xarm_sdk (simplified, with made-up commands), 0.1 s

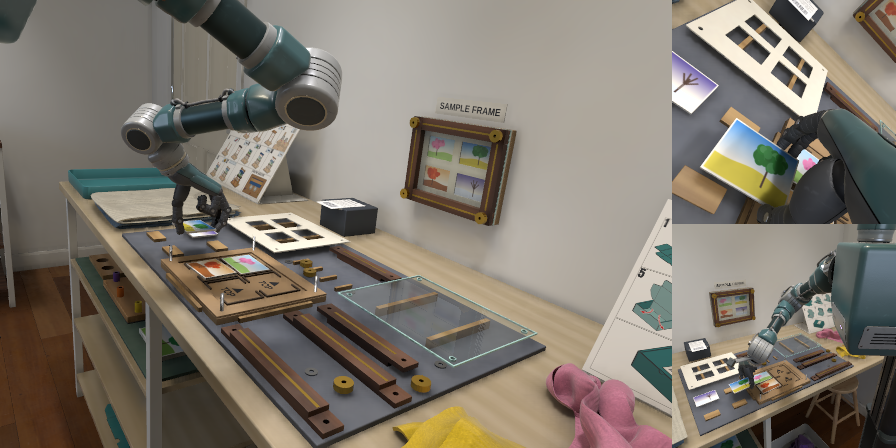R 385 -220 883, -2 -1 -100, 58 -82 0, 58, tips 15 10 124, 24 84 125, 6 83 125, -10 41 57, -22 41 51. Base. Camera -589 -443 1188, 96 -5 -27, -3 -99 10
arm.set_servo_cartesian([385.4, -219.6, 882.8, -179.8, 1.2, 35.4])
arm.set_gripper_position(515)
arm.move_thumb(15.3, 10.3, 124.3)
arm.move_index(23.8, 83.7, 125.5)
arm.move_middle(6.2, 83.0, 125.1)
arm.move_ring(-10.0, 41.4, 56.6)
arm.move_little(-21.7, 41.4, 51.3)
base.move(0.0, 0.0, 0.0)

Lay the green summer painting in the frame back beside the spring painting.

arm.set_servo_cartesian([350.4, -263.4, 882.4, -180.1, 2.0, 34.9])
arm.set_gripper_position(383)
arm.move_thumb(14.3, 19.3, 124.3)
arm.move_index(23.3, 79.6, 125.7)
arm.move_middle(5.7, 77.7, 124.5)
arm.move_ring(-10.0, 43.4, 55.6)
arm.move_little(-21.1, 40.7, 51.8)
base.move(0.1, 0.2, 0.0)
